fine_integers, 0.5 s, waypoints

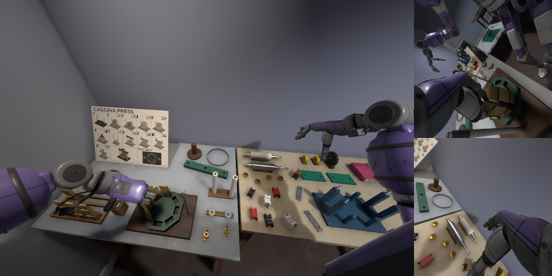R 387 -512 239, 0 0 -100, 100 0 0, 96, tips 15 -12 123, 21 106 124, 4 106 125, -13 107 122. L 432 117 125, 33 -18 -93, 48 88 0, 13, tips 15 -33 125, 24 -61 125, 6 -60 126, -10 -40 65. Base. Camera 139 -25 605, 73 -22 -65, -29 -96 0
38714,-51204,23910,-22212,-22213,-1,9600,1493,-1202,12307,2112,10563,12425,394,10632,12533,-1255,10667,12163,43164,11704,12537,6903,26768,-1357,1309,1504,-3283,12459,2360,-6141,12545,635,-6042,12576,-1011,-4012,6476,0,0,0

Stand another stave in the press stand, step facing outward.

38698,-51197,23902,-22205,-22217,1,9600,1492,-1200,12307,2112,10562,12425,393,10631,12533,-1256,10666,12164,39805,18173,15160,12353,26796,-1146,1820,1513,-3030,12455,2361,-6333,12548,635,-6390,12583,-1011,-4082,6500,-7,17,0
